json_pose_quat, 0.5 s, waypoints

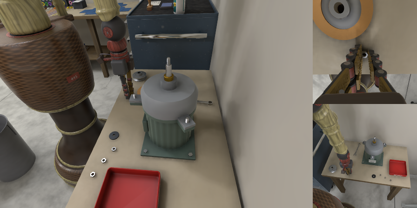R 427 93 740, 1 0 -100, 47 -88 1, 12. Camera 881 -316 1191, -45 60 -66, 83 55 -6
{"arm": {"position": [0.427, 0.093, 0.740], "rotation": [0.002, 0.970, 0.245, 0.002], "gripper": 0.012}}

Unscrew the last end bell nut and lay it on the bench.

{"arm": {"position": [0.427, 0.094, 0.740], "gripper": 0.020}}
